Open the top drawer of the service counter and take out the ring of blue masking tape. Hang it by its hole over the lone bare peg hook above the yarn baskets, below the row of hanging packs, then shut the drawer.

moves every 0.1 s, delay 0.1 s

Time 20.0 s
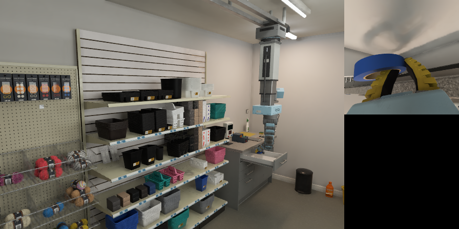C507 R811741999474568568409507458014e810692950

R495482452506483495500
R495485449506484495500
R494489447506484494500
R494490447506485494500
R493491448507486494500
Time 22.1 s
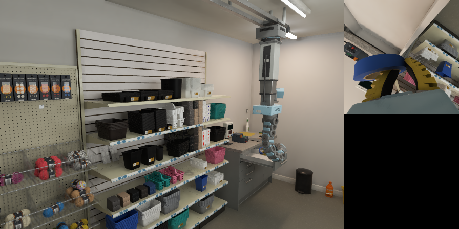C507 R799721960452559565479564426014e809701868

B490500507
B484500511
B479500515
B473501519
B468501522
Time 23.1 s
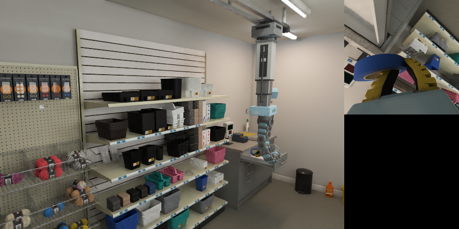C507 R765721944444559558489564424014e787701854

B442509540
B439513542
B437515543
R500500500 B435517544
B434520546
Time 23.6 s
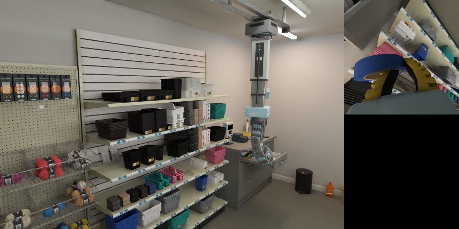C507 R724721923436559548501564423014e760701838

B433523547
B433526547
B434528547
B436530547
B437533547
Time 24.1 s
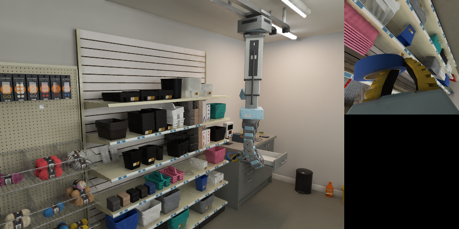C507 R676721894428559536515564425014e727701816

B439534546
B442535545
B446536544
B450536542
B454536540
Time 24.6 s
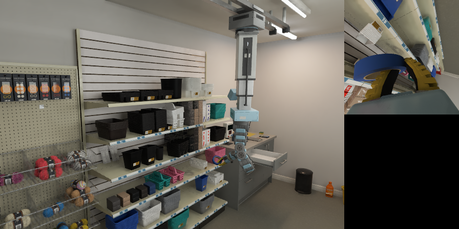C507 R629721862423559523528564428014e693701795

B457535538
B461533535
B466532532
B471530529
B474526526
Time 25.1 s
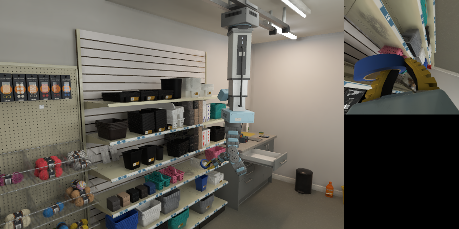C507 R593721834420559512538564433014e666701777

B478523523
B482520519
B486516516
B490513512
B493509508
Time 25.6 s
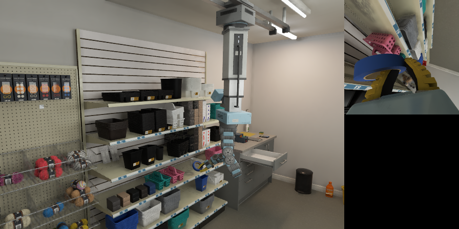C507 R573721817420559505543564436014e650701767

B496504504
B498502502
B497504503
B494508507
B490512511
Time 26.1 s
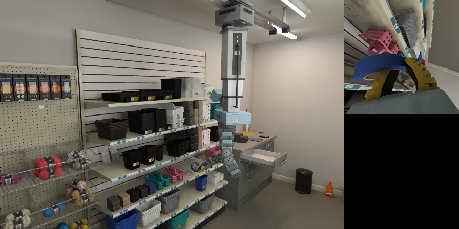C507 R568721814419559503544564437014e647701764

B487516515
B484521519
B481526523
B479530526
B476534528
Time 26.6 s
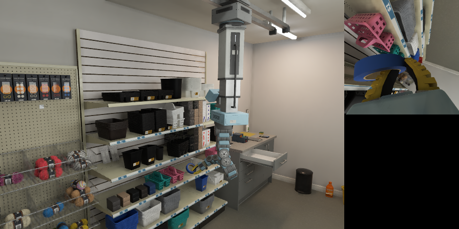C507 R554721801419559498548564440014e635701756

B474538531
B474542534
B473546537
B472550539
B471555541
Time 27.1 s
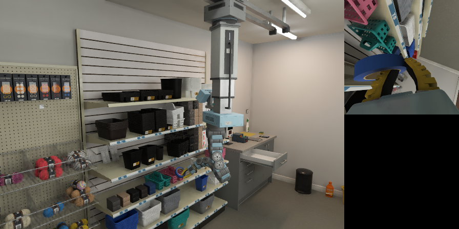C507 R524721773420559488555564447014e610701739

B472558543
B473561545
B474564546
B476567546
B478568547
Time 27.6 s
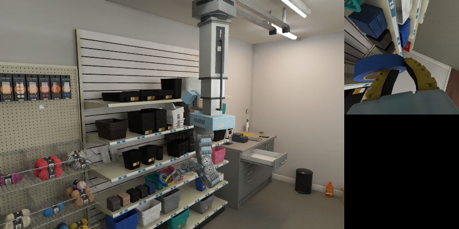C507 R485721732423559475564564457014e576701713

B480569547
B483570547
B486570547
B489569546
B491567545
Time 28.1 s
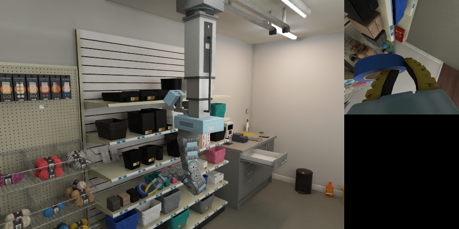C507 R446721685429559461570564469014e539701683

B494565544
B497562542
B498559540
B500556538
B502552535
